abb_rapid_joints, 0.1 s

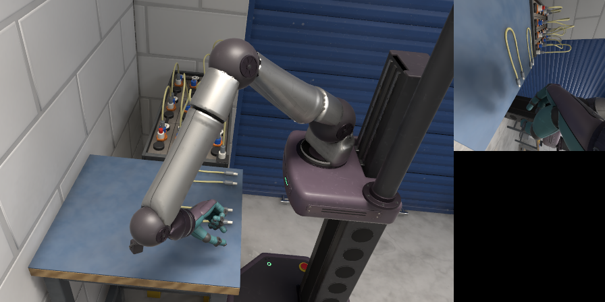R joints -27 58 22 82 -16 102 127, 313 233 82, -75 -2 -66, 3 -100 0, 11, tips 15 28 124, 15 65 125, 7 44 74, -10 40 66, -21 39 60. Torso joints 717. Base. Camera 335 825 792, -2 -79 -61, -100 -5 9
MoveAbsJ [-27.0,57.8,22.4,82.2,-16.5,102.5,127.0], vmax, fine, tool0;
g_MoveTo 11.4;
Set_thumb [15.1,28.1,124.1];
Set_index [15.0,65.4,124.7];
Set_middle [6.6,43.6,74.0];
Set_ring [-9.6,40.1,66.0];
Set_little [-21.4,38.8,59.8];
Set_torso [716.5];
Set_base [0.0,0.0,0.0];

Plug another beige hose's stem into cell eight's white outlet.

MoveAbsJ [-27.2,58.1,22.4,81.8,-16.4,102.6,127.1], vmax, fine, tool0;
g_MoveTo 11.3;
Set_thumb [15.2,28.1,124.2];
Set_index [14.8,65.6,124.7];
Set_middle [6.5,43.6,73.3];
Set_ring [-9.7,40.7,65.5];
Set_little [-21.0,38.9,59.2];
Set_base [-2.4,-52.9,0.0];
